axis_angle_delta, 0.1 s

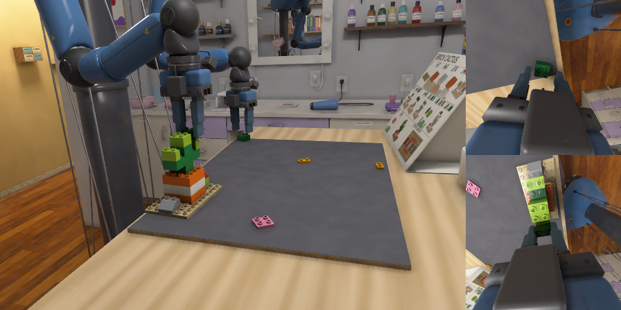R 464 -141 152, 0 0 -100, -94 -34 0, 30. L 260 260 53, 0 0 -100, -100 4 0, 49. Base. Camera 1035 -624 321, -65 70 -29, 74 67 -5

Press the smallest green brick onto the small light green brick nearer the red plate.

right position: 0.0 0.0 -0.3; gripper: 0.0
left position: 0.2 0.0 -0.4
base: 0.0 0.0 0.0
